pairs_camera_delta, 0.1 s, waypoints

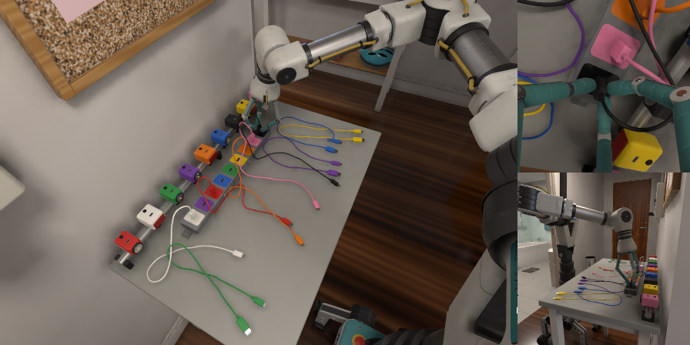R -2 -150 923, -13 51 85, -84 -50 18, 12, tips 0 -16 198, 8 6 198, -9 6 197. Base. Camera 681, -4 -62 -79

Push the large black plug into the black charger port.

position x=+0 y=-1 z=-2 rotation rx=-0.5 ry=-0.4 rz=-0.3 grip=+21 thumb thumb_x=+0 thumb_y=-8 thumb_z=+2 index index_x=+12 index_y=+6 index_z=+2 middle middle_x=-10 middle_y=+4 middle_z=+1 | base forward=+0 left=+0 turn_left=+0.0
